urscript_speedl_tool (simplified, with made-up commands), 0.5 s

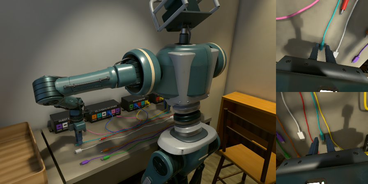R 207 568 1234, 0 100 -1, -59 1 80, 24. L -303 584 856, 0 100 -1, 59 0 -80, 23. Base. Camera 609, 0 34 94, 100 -1 0

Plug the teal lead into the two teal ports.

right: speedl(in_tool([0.001, 0.001, 0.055, 0.00, 0.00, 0.00]), a=5)
right: rq_move(200)
left: speedl(in_tool([-0.001, 0.000, 0.027, 0.00, 0.00, 0.00]), a=5)
left: rq_move(202)
set_base([0.000, 0.000, 0.000])
